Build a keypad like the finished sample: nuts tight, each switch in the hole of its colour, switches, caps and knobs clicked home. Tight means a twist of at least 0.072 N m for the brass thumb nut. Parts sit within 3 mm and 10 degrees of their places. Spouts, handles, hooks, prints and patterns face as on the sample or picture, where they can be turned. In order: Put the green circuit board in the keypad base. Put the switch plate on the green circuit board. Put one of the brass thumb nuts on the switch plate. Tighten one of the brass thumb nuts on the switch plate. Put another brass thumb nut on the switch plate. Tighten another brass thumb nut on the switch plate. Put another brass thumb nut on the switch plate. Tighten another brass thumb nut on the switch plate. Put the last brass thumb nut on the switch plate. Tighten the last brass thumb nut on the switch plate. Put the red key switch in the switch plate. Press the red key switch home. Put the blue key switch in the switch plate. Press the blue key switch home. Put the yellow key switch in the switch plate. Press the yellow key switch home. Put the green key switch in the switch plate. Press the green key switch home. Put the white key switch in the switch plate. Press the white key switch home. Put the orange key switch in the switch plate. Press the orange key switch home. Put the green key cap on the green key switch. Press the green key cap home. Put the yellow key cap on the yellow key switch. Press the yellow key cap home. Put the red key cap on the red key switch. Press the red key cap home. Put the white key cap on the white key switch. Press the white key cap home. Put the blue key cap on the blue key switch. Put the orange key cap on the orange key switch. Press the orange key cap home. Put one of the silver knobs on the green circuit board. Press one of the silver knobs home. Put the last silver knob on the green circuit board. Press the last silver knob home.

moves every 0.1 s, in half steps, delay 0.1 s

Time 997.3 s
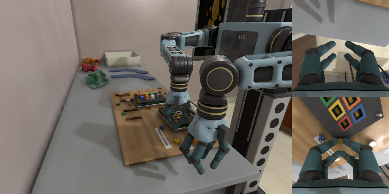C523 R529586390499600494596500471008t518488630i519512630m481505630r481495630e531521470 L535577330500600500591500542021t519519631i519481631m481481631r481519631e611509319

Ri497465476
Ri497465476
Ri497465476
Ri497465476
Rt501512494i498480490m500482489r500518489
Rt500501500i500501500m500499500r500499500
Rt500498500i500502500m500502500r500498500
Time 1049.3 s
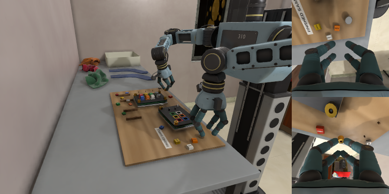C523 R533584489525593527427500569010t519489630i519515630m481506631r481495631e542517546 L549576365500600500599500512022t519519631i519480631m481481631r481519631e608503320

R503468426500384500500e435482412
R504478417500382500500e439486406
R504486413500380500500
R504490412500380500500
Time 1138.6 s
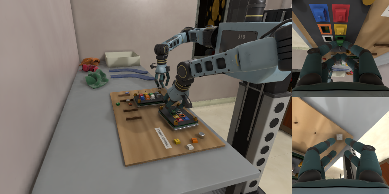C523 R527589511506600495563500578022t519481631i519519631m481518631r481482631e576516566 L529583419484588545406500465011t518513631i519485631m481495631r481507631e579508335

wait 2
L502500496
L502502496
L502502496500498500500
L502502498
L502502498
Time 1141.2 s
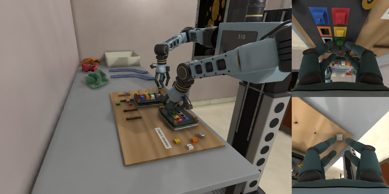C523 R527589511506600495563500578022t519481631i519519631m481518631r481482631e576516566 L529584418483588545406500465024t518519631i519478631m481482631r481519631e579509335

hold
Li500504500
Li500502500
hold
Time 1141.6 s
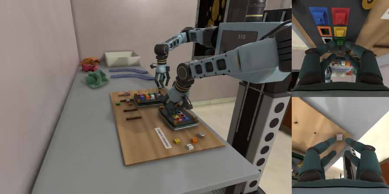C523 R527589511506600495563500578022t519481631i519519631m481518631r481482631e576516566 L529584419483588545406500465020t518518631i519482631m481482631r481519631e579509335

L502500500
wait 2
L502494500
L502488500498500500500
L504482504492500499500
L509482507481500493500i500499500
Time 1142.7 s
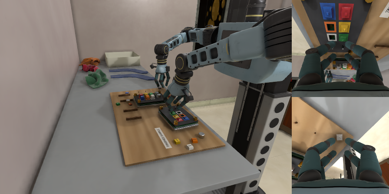C523 R527589511506600495563500578022t519481631i519519631m481518631r481482631e576516566 L532582421489595528406500465021t518518631i519481631m481482631r481519631e572502342

L515512509481500493500
L508516503
L504518500
L504520498
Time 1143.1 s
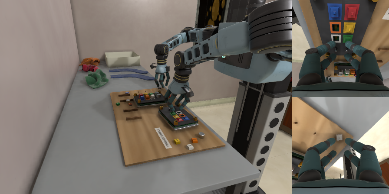C523 R527589511506600495563500578022t519481631i519519631m481518631r481482631e576516566 L533583422492598520406499465021t518519631i519481631m481482631r481519631e569501347

L504522498
L504522498t501501501
L506520500
L506520500
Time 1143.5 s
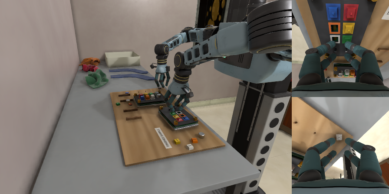C523 R527589511505600495563500578022t519481631i519519631m481518631r481482631e576515566 L533584422491598519406498465020t518518630i519481631m481482631r481519631e569501347

Lt501502502
R502498498 Lt501502503
hold
Lt502503503
R500502498 L506512498m500499500e500504498
R498510494502498500500 L506498498
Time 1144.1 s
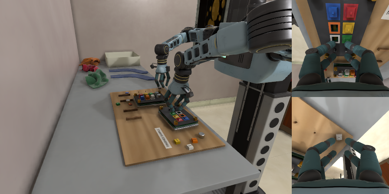C523 R527589511505600495563500578022t519481631i519519631m481518631r481482631e576516566 L533584422490598518406497465020t518518630i519481631m481482631r481519631e569501348

R498516494502496500500 L507484491504500496500
R500516494 L511470481502500496500t501503502
R502514496 L515460459498500498500
R504510498 L525458428494500496500t499499499
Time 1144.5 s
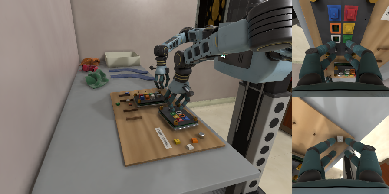C523 R526592510506600496562499579022t519481631i519519631m481518631r481482631e574516566 L534581420492598519406499465023t520521633i519481631m481481631r481519631e571499345

R504508500 L534466395492500497500
L541476369490500495500
L545484350487500493500e602496420
R502500498 L549492344485500493500e609504426
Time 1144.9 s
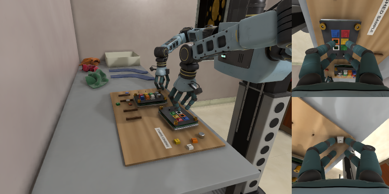C523 R527593510506600496562500579022t519481631i519519631m481518631r481482631e574516566 L539576403494599514406499465022t519519632i519481631m481481631r481519631e584497333

L549496344485500493500e613510434
L549500346485500493500e614520443
L545500354485500493500e607532454
L542502369486500495500e600544463
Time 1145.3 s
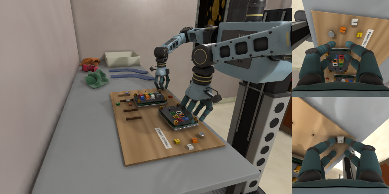C523 R527593510506600496562500579022t519481631i519519631m481518631r481482631e574516566 L546575377497600507406500465022t519519632i519481631m481481631r481519631e604500322

L536502389488500495500
L528506414490500497500
L518506443492500497500
L510508469
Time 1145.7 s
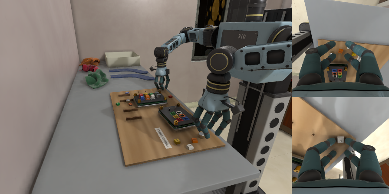C523 R527593510506600496562500579022t519481631i519519631m481518631r481482631e574516566 L551576359499600502406500465022t519519632i519481631m481481631r481519631e616506318

L505506488
hold
hold
hold
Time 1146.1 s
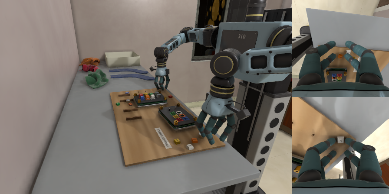C523 R527593510506600496562500579022t519481631i519519631m481518631r481482631e574516566 L552577357500600500406500465022t519519632i519481631m481481631r481519631e616506318

Rt499505500i500495500m500496500r500504500
hold
Rt500505500i500495500m500496500r500504500
Rt500505500i500495500m500496500r500504500
Rt500501500i500499500m500496500r500504500
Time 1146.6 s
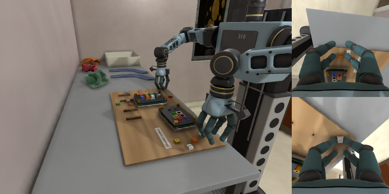C523 R527593510506600496562500579013t519485631i519515631m481515631r481485631e574516566 L552577357500600500406500465022t519519632i519481631m481481631r481519631e616506318

Rm500496500r500504500
Rm500496500r500504500
Rm500496500r500504500
Rm500496500r500504500
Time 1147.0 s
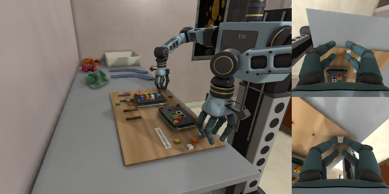C523 R527593510506600496562500579013t518485632i519515632m481510631r481490631e574516566 L552577357500600500406500465022t519519632i519481631m481481631r481519631e616506318

Rm500495500r500504500
Rt500502499i500497499m500499500r500501500
Rt500505498i500493497m500496498r500504498
hold
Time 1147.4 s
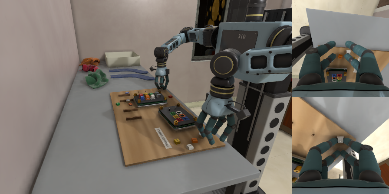C523 R527593510506600496562500579012t518486631i519515631m481507631r481493631e574516566 L552577357500600500406500465022t519519632i519481631m481481631r481519631e616506318

Ri500493498
hold
hold
R502480498500496500500
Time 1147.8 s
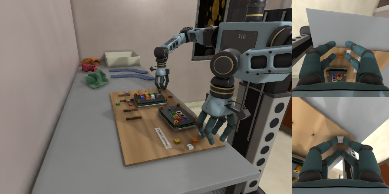C523 R527593510506600496562500579011t518486631i519514631m481507630r481493630e574516566 L552577357500600500406500465022t519519632i519481631m481481631r481519631e616506318

R503462492500492500500
R510444467500484500500
R516436439500474500500 L502500500
R521442406500466500500
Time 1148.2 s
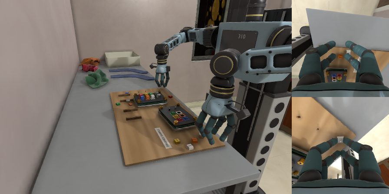C523 R528585506506600497556500583011t518486631i519514631m481507630r481493630e572515565 L552576357500600500406500465022t519519632i519481631m481481631r481519631e616506318

R523454380500460500500
R526468364500458500500e381504441 Le502500500
R528480358498456500500e370500417
R530488355498456500500
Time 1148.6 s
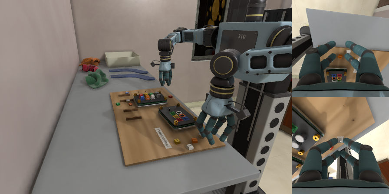C523 R531579485506600498535499594011t518486631i519514631m481507630r481493630e554516557 L552577357500600500406500465022t519519632i519481631m481481631r481519631e616506318

R530494355498456500500
R530498355498456500500
R529500353498456498500
R529502353498456498500
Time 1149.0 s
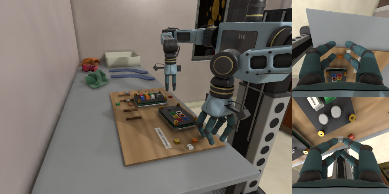C523 R535578461507600500510499600011t518486631i519514631m481507630r481493630e534517537 L552577357500600500406500465022t519519632i519481631m481481631r481519631e616506318

R529502353498456500500e432502345
R528504356498456500500
R526506360498458500500
R523510374498462500500
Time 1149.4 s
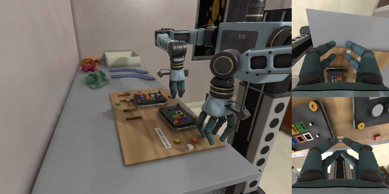C523 R539579437507600503485498599011t518486631i519514631m481507630r481493630e524517511 L552577357500600500406500465022t519519632i519481631m481481631r481519631e616506318

R520514392496468500500
R514520419496474500500
R510524445496482500500
R504522470498488500500
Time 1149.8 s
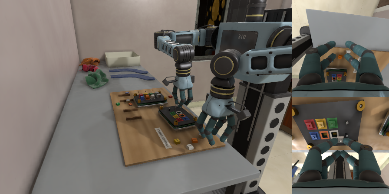C523 R542582421507600503469499595011t518486631i519514631m481507630r481493630e524520495 L552577356500600500406500465022t519519632i519481631m481481631r481519631e616506318

R501518488
R500514498
R500510502
R500506502
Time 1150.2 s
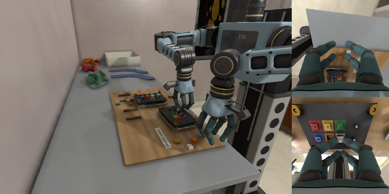C523 R542585420507600503466499594011t518486631i519514631m481507630r481493630e524521493 L552577357500600500406500465022t519519632i519481631m481481631r481519631e616506318

R500504502
hold
hold
hold
